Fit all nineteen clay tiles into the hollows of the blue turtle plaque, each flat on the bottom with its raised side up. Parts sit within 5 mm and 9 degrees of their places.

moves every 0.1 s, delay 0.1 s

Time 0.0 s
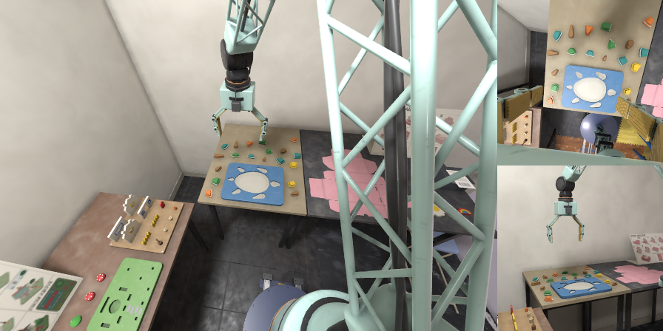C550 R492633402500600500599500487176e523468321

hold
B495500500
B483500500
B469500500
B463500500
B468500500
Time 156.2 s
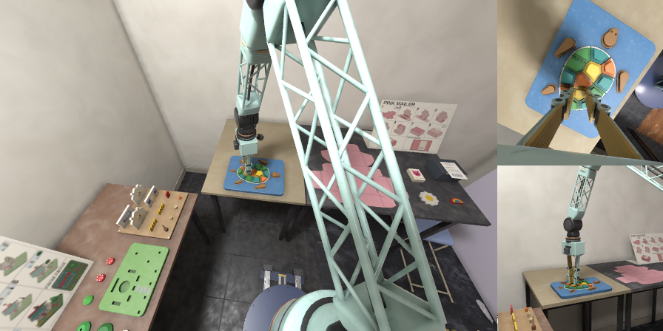C550 R499690403500600500525500403030e516500353

R519483503500500500540
R530472505500500500540
R543458507500500500540
R551453508499500500540
R552451508499500500540
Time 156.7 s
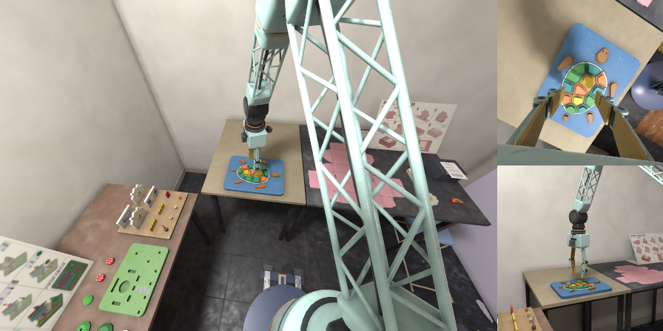C550 R511677405500600501525501403088e526490347

R549455508499500499540
R539464506499500498540
R529474504499500498540
R516485503499500498531
R508492502
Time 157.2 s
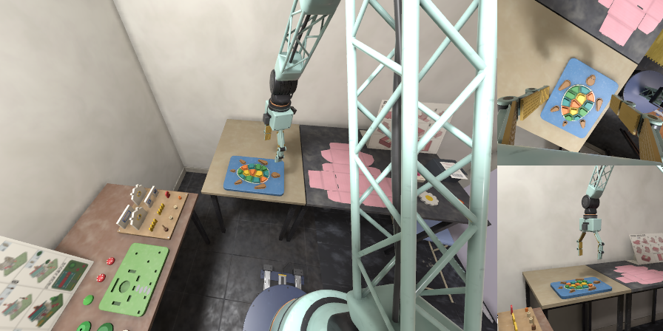C550 R533656409499600500526500403160e543478338

R502498501500500499500
hold
hold
hold
hold
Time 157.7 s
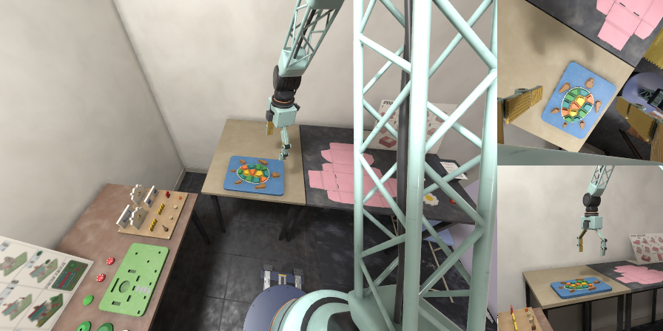C550 R535654409500600500526500403176e544477337

hold
hold
hold
hold
hold
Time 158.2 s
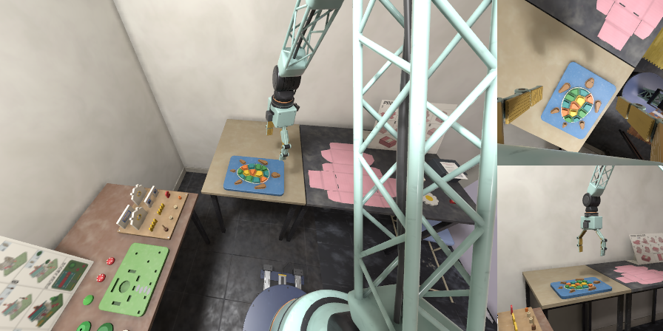C550 R535654409500600500526500403176e544477337

hold
hold
hold
hold
hold
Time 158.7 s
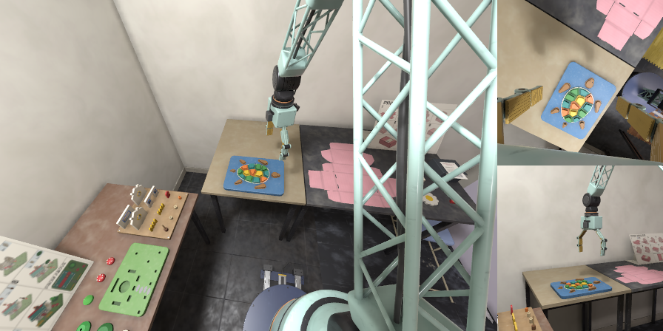C550 R535654409500600500526500403176e544477337

done
